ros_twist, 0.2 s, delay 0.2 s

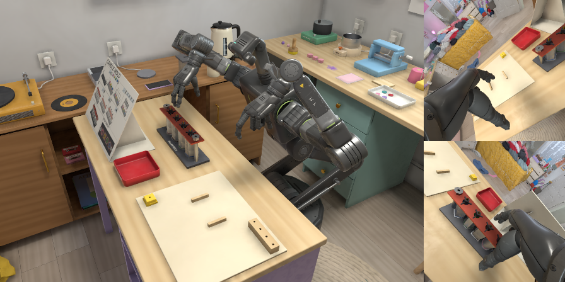R 476 -53 187, 0 0 -100, 93 38 0, 96, tips 15 -12 123, 24 105 124, 6 106 125, -10 40 66, -22 39 60. L 389 327 238, 0 0 -100, -100 0 0, 96, tips 15 12 123, 24 -105 124, 6 -106 125, -10 -40 66, -22 -39 60. Base. Camera 926 1168 878, -34 -75 -57, -91 41 0

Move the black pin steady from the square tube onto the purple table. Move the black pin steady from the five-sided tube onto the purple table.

right_twist: {linear: {x: -0.006, y: 0.010, z: 0.003}, angular: {x: 0.00, y: 0.00, z: 0.00}}
right_gripper: {position: 0.096}
right_thumb: {thumb_x: 0.000, thumb_y: 0.000, thumb_z: 0.000}
right_index: {index_x: 0.000, index_y: 0.000, index_z: 0.000}
right_middle: {middle_x: 0.000, middle_y: 0.000, middle_z: 0.000}
right_ring: {ring_x: 0.000, ring_y: 0.000, ring_z: 0.000}
right_little: {little_x: 0.000, little_y: 0.000, little_z: 0.000}
left_twist: {linear: {x: -0.007, y: 0.010, z: -0.001}, angular: {x: 0.00, y: 0.00, z: 0.00}}
left_gripper: {position: 0.096}
left_thumb: {thumb_x: 0.000, thumb_y: 0.000, thumb_z: 0.000}
left_index: {index_x: 0.000, index_y: 0.000, index_z: 0.000}
left_middle: {middle_x: 0.000, middle_y: 0.000, middle_z: 0.000}
left_ring: {ring_x: 0.000, ring_y: 0.000, ring_z: 0.000}
left_little: {little_x: 0.000, little_y: 0.000, little_z: 0.000}
cmd_vel: {linear: {x: 0.005, y: -0.041}, angular: {z: 0.10}}
